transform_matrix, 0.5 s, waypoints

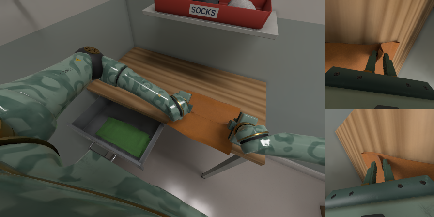R 528 -138 828, 71 0 -71, -71 2 -71, 18. L 533 95 827, 70 -3 -72, 71 -2 70, 19. Base. Head 26 54. Camera 157 32 1301, 52 25 -81, 44 -90 0
right matrix: -0.011 -0.707 0.707 0.528 -1.000 0.015 -0.001 -0.138 -0.010 -0.707 -0.707 0.828; gripper: 0.018
left matrix: 0.034 0.715 0.699 0.533 0.999 -0.023 -0.026 0.095 -0.003 0.699 -0.715 0.827; gripper: 0.019
base: 0.000 0.000 0.000
head: 0.450 0.949

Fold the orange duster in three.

right matrix: -0.016 -0.727 0.686 0.490 -1.000 0.017 -0.006 -0.137 -0.007 -0.686 -0.727 0.849; gripper: 0.036
left matrix: 0.035 0.735 0.677 0.496 0.999 -0.021 -0.030 0.100 -0.008 0.678 -0.735 0.847; gripper: 0.034
